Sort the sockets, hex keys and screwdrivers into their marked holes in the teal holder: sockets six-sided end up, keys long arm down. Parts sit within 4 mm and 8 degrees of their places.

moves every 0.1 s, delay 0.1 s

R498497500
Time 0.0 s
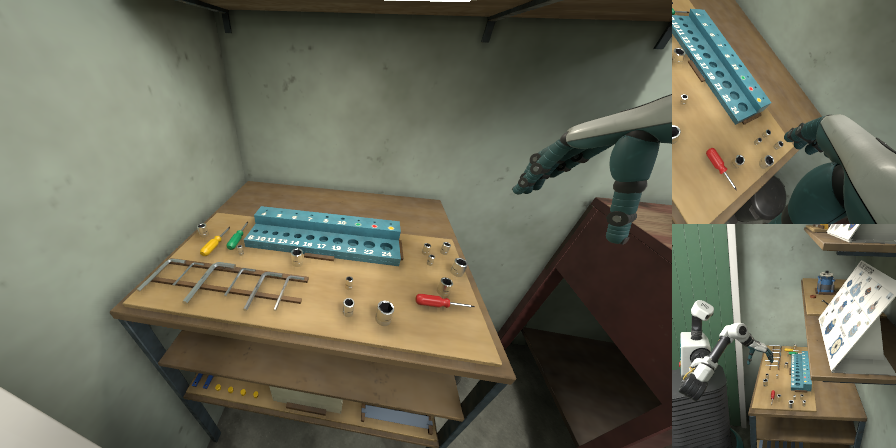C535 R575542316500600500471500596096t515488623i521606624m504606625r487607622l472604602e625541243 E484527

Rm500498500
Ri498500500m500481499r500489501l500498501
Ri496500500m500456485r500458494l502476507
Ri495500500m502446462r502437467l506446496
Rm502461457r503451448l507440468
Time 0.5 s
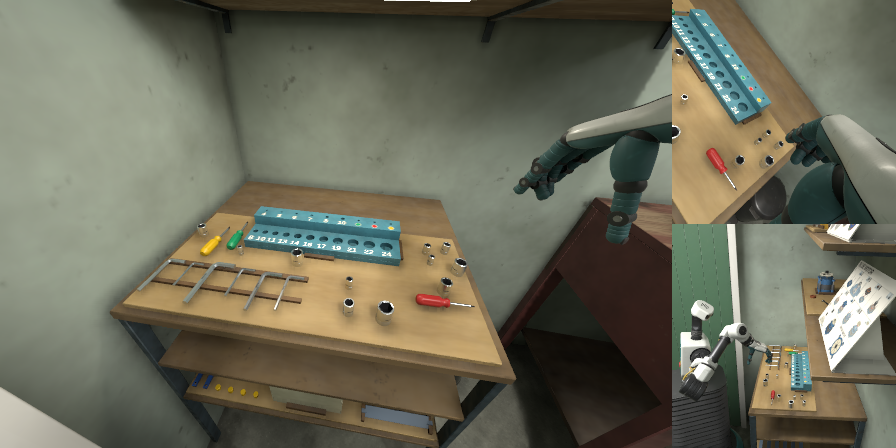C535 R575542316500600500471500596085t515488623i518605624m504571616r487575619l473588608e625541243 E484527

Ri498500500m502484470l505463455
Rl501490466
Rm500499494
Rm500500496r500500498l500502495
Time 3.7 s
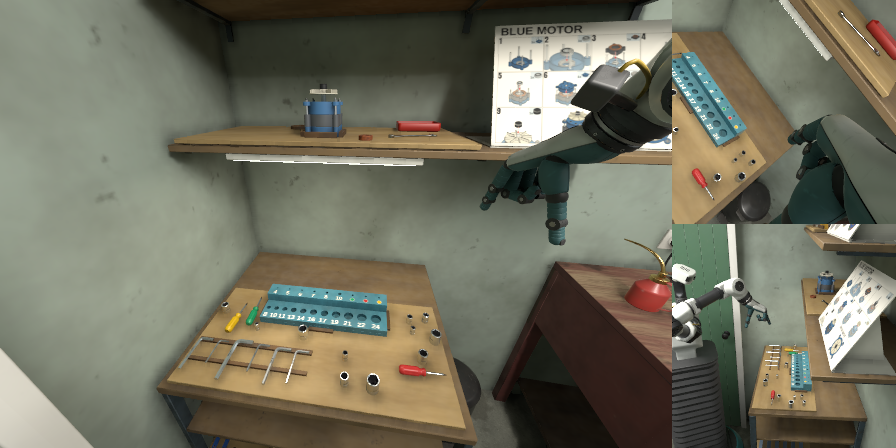C527 R569546333500600500471500596072t515488623i515606624m506544574r490540566l479539560e615526245 E484527

R498493502e506503507
hold
hold
hold
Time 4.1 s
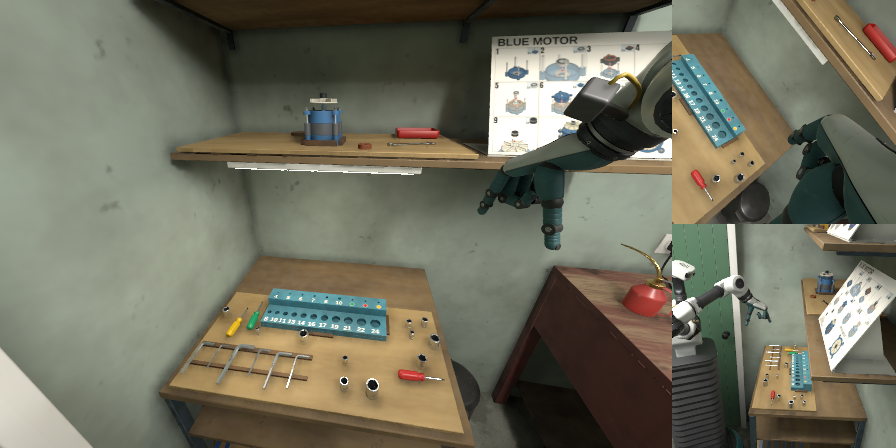C527 R569548334499600500471500596072t515488623i515606624m506544574r490540566l479539560e616528247 E484527

hold
hold
B503504503
B509514511
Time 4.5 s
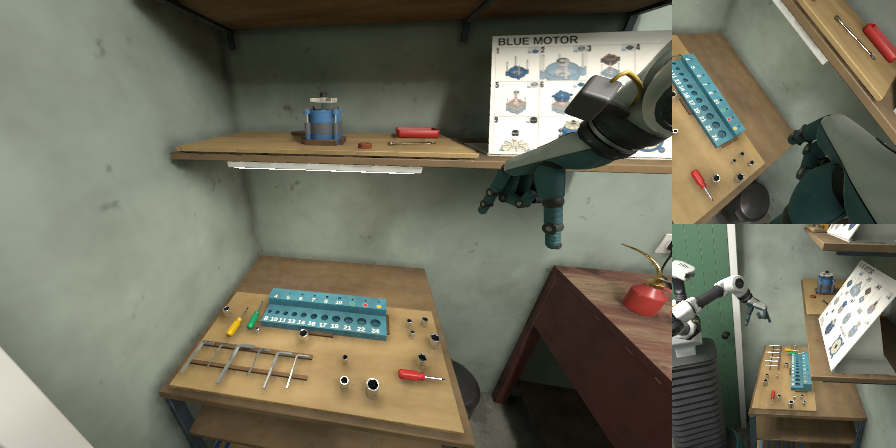C527 R569547334500600500471500596072t515488623i515606624m506544574r490540566l479539560e616528247 E484527

B517527521
B524539529
B529546534
B530548535
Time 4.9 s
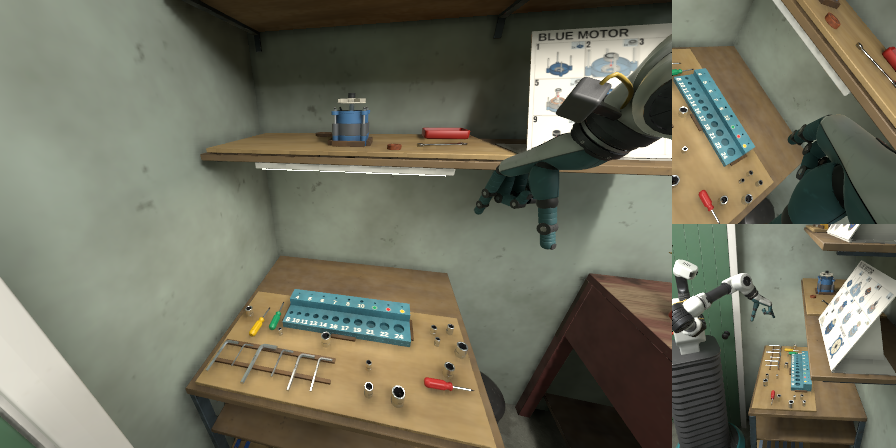C527 R567548334499600500471500596072t515488623i515606624m506544574r490540566l479539560e615525244 E484527

R497494502 B527543533
B522534527
B514522518
R509499495 B505509507
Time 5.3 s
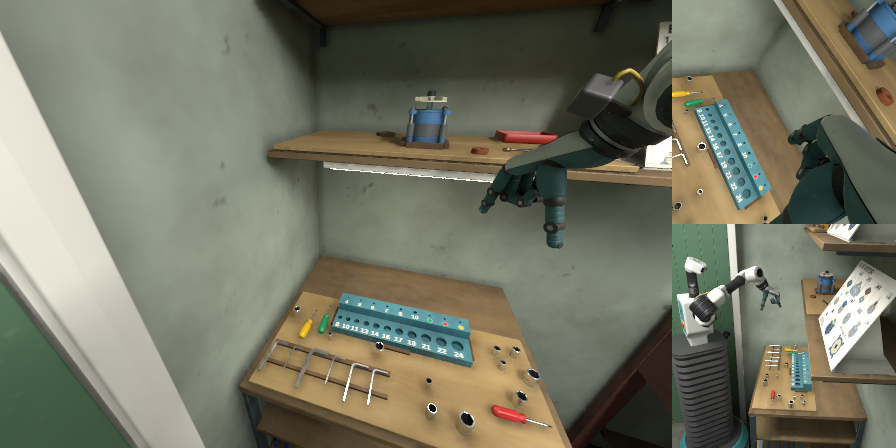C527 R571546334500600499471501596072t515488623i515606624m506544574r490540566l479539560e620528245 E484527

hold
hold
hold
R492499502
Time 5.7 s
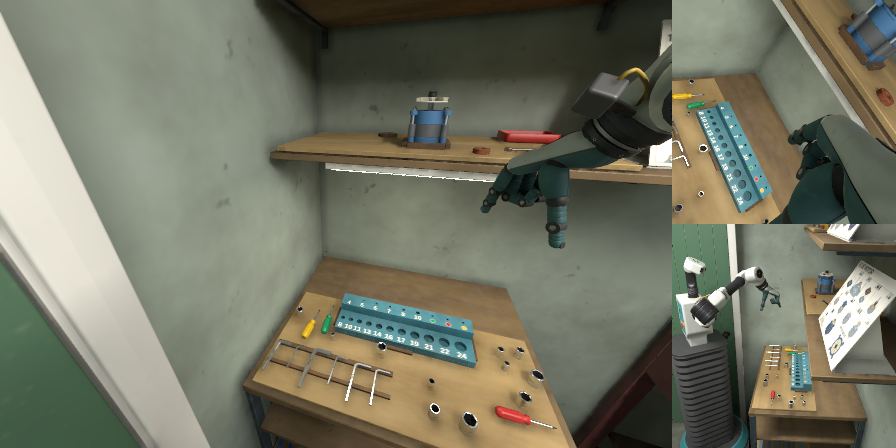C527 R570547334499600500471500596072t515488623i515606624m506544574r490540566l479539560e616529248 E484527

hold
R493497502500500499500
hold
R501498501
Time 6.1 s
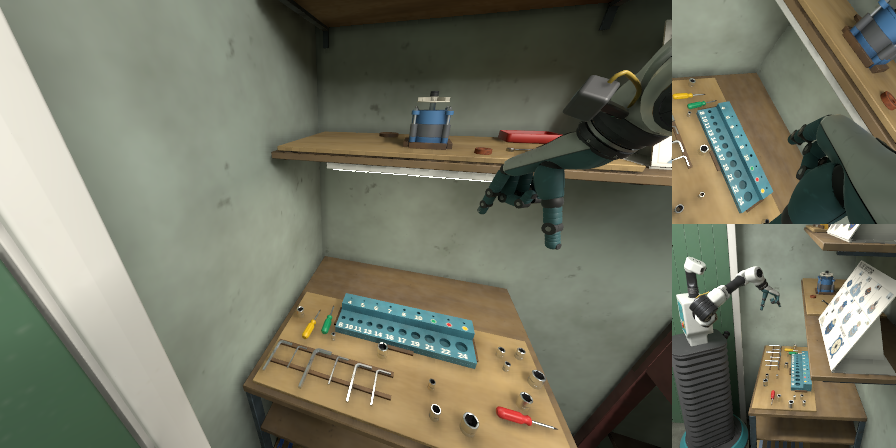C527 R569547333500600500471500596072t515488623i515606624m506544574r490540566l479539560e616526246 E484527

hold
hold
E492509
E470533
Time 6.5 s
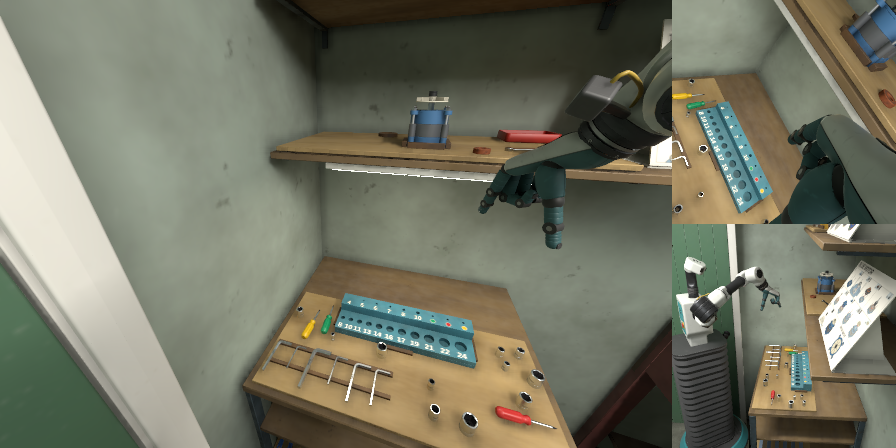C527 R569547334500600500471500596072t515488623i515606624m506544574r490540566l479539560e616528247 E484527

E441564
E418589
E412596
E426580
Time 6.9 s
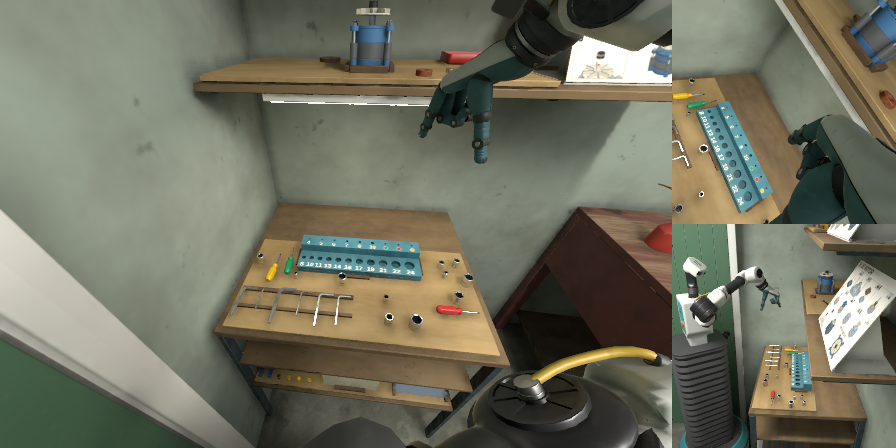C543 R540540348500600500448500585072t515488623i515606624m506544574r490540566l479539560e607521275 E469542

E454550
hold
hold
hold
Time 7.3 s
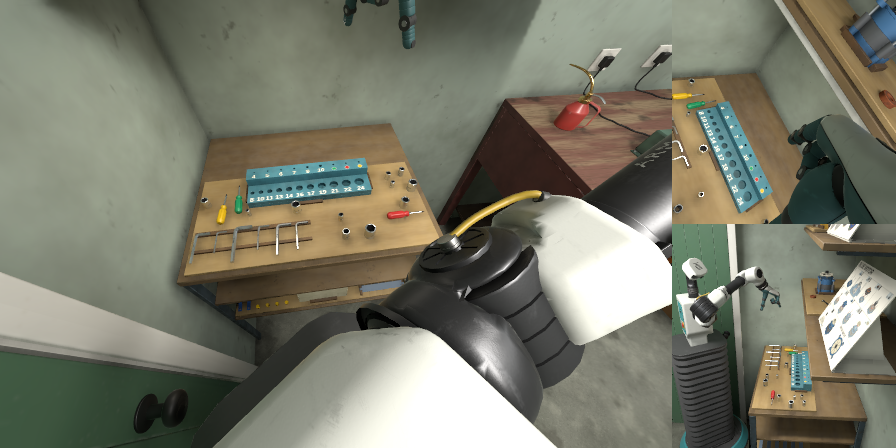C556 R514535355500600500432500573072t515488623i515606624m506544574r490540566l479539560e595515297 E458555

hold
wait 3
R497499500
R496500502500499500500
R496502504500498500500
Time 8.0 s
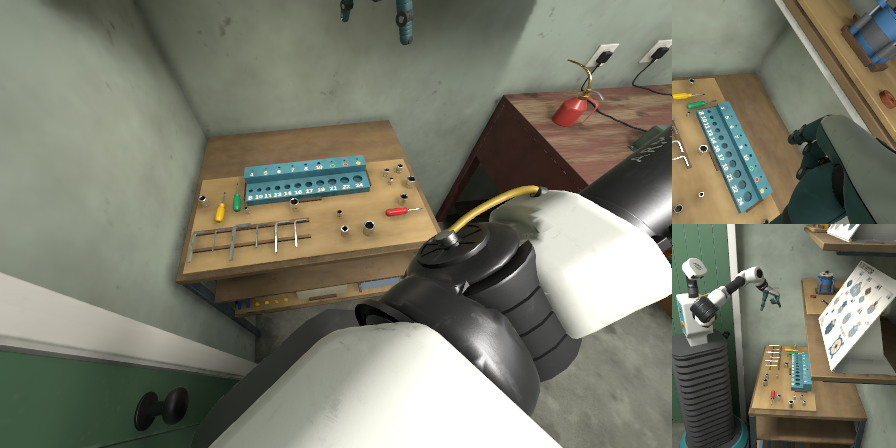C556 R514535355500600500431500572072t515488623i515606624m506544574r490540566l479539560e595515298 E457555

R495504506500497500500
R494506507501496499500
R492509509501496499500
R491512510501495500500
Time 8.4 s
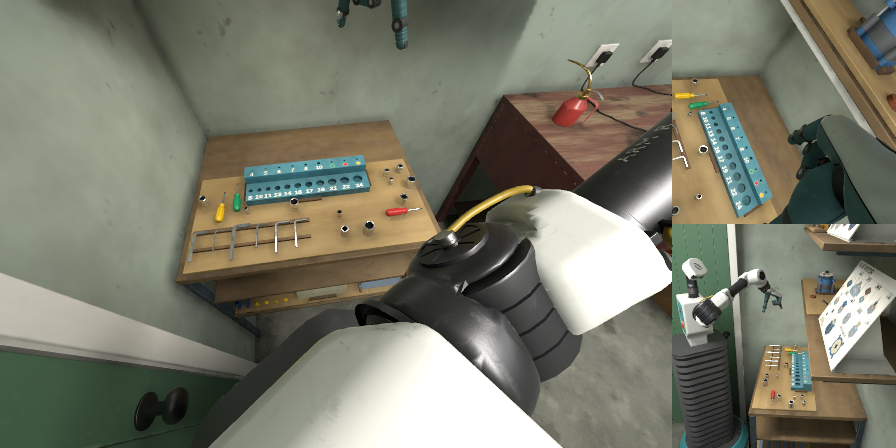C556 R512538358500600501428500569072t515488623i515606624m506544574r490540566l479539560e594518301 E457555

R490514512501494500500
R489516513501493500500
R488518514501493500500
R486520514501493500500
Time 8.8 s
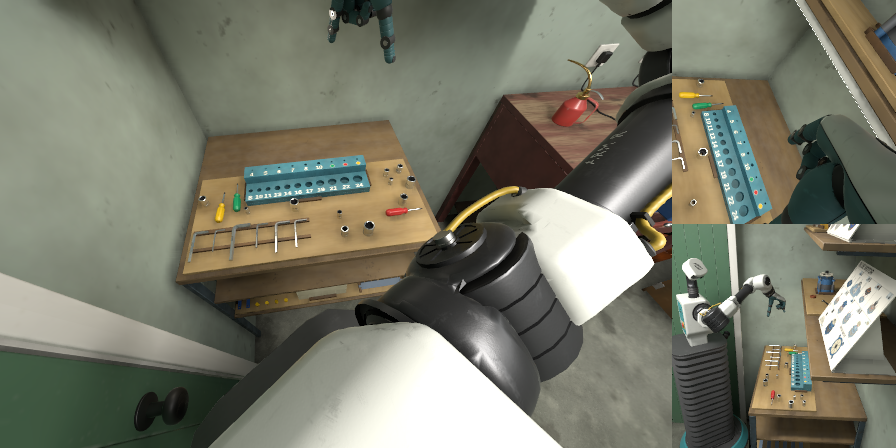C556 R509545363500600502422499562072t515488623i515606624m506544574r490540566l479539560e593527310 E457555

R485523514501492500500
R484525514501492501500e489541525
R483528514501492501500e486547525
R482531514501492501500e485544521
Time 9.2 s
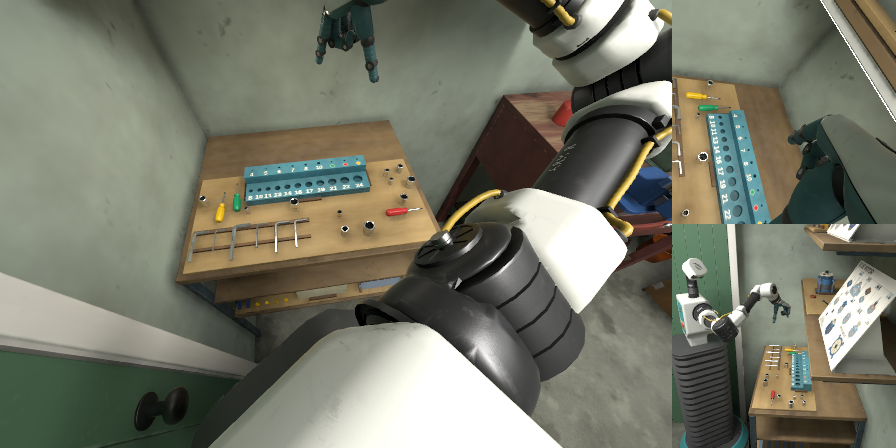C556 R504556369498600502415497553072t515488623i515606624m506544574r490540566l479539560e589540319 E457555

R480534512501492501500e483544518
R479535510501493502500e481544514
R478537508501493502500e479545511
R477539506501493502500e478546508
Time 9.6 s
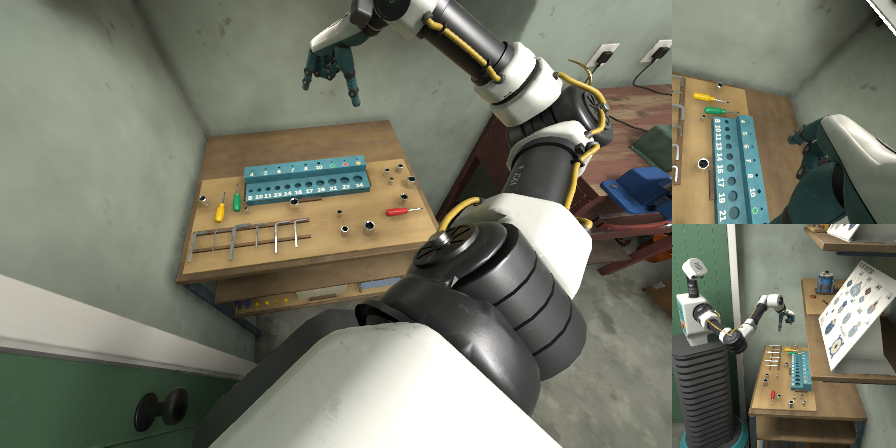C556 R495574374495600503409495542072t515488623i515606624m506544574r490540566l479539560e580564327 E457555

R477540504501493502500
R477541502500494502500
R477541500500495501500
R478540498501497501500
